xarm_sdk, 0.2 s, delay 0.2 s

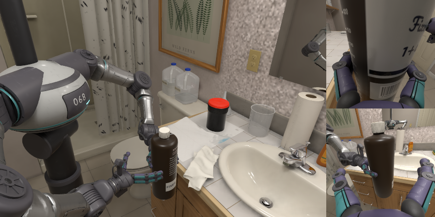R 310 -44 257, 47 88 0, 88 -47 0, 83, tips 0 -61 89, 8 62 89, -8 62 89. L 348 30 203, 53 -85 0, -85 -53 0, 70, tips 0 41 96, 8 -40 97, -8 -40 97. Camera 456 -468 654, -19 87 -46, 97 22 1
right.set_servo_cartesian([310.5, -44.4, 257.2, 100.7, -89.9, 141.3])
right.set_gripper_position(850)
right.move_thumb(0.0, -61.5, 88.7)
right.move_index(7.6, 61.7, 89.0)
right.move_middle(-7.6, 61.7, 89.0)
left.set_servo_cartesian([348.4, 30.3, 203.2, 92.0, -89.8, 30.2])
left.set_gripper_position(715)
left.move_thumb(0.0, 41.1, 96.3)
left.move_index(7.6, -40.1, 96.9)
left.move_middle(-7.6, -40.2, 97.0)

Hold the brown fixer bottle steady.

right.set_servo_cartesian([339.0, 15.2, 256.5, 95.4, -89.8, 146.5])
right.move_thumb(0.0, -46.4, 97.3)
right.move_index(7.6, 50.5, 95.6)
right.move_middle(-7.6, 50.5, 95.6)
left.set_servo_cartesian([348.4, 30.6, 204.5, 83.3, -89.8, 38.8])
left.set_gripper_position(567)
left.move_thumb(0.0, -1.6, 87.9)
left.move_index(7.6, -4.3, 92.0)
left.move_middle(-7.6, -4.3, 92.2)
